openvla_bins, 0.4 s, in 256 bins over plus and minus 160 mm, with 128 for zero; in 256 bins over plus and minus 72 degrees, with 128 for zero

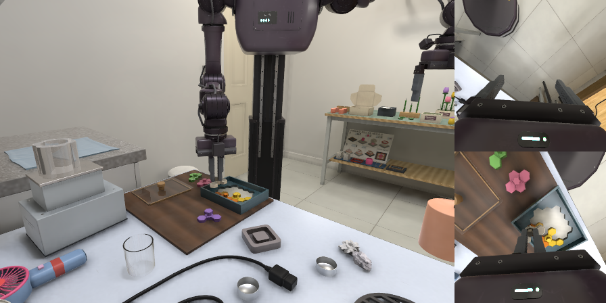R -33 75 766, 0 96 29, 97 -7 23, 11. L 579 -149 705, 0 96 29, 100 1 -5, 110. Base. Camera 370, 0 -96 -29

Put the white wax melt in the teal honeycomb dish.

139 126 153 128 124 127 1 128 128 128 128 128 128 255 128 128 128
